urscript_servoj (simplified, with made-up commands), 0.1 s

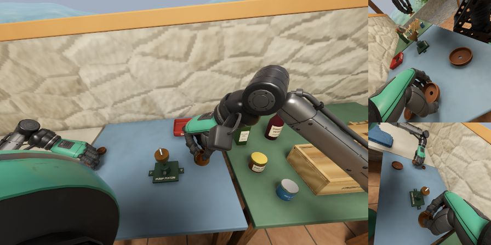R joints 74 5 -59 108 69 -86 5, 339 166 1023, 1 0 -100, 8 100 0, 10, tips 15 31 124, 21 53 125, 4 58 126, -13 51 122, -28 52 109. L joints -47 44 71 88 102 -100 -93, 160 601 862, 0 -1 -100, -60 80 -1, 50, tips 15 -17 124, 21 -81 125, 4 -82 125, -12 -77 122, -27 -79 109. Torso joints 235. Base. Camera 134 51 1301, 64 49 -60, 56 -83 -8
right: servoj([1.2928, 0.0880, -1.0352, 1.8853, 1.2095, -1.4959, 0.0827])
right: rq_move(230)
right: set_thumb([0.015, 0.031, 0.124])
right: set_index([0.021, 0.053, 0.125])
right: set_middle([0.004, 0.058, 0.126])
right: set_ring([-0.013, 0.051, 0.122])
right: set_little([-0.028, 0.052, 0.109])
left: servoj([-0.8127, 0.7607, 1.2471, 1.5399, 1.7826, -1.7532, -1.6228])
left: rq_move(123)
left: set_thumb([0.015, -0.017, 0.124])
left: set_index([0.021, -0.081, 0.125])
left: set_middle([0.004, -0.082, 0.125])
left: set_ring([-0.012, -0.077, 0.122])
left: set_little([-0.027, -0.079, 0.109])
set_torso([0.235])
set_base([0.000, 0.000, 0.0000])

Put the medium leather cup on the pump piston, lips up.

right: servoj([1.2898, 0.0904, -1.0363, 1.8863, 1.2087, -1.4938, 0.0811])
right: rq_move(255)
right: set_thumb([0.013, 0.049, 0.118])
right: set_index([0.020, 0.048, 0.123])
right: set_middle([0.004, 0.047, 0.120])
right: set_ring([-0.013, 0.048, 0.121])
left: servoj([-0.8260, 0.7360, 1.2802, 1.7103, 1.8108, -1.7465, -1.4738])
left: rq_move(164)
left: set_thumb([0.016, -0.030, 0.122])
left: set_index([0.021, -0.073, 0.124])
left: set_middle([0.004, -0.077, 0.125])
left: set_ring([-0.012, -0.075, 0.122])
left: set_little([-0.027, -0.077, 0.109])
set_torso([0.236])
set_base([0.000, 0.000, -0.0002])
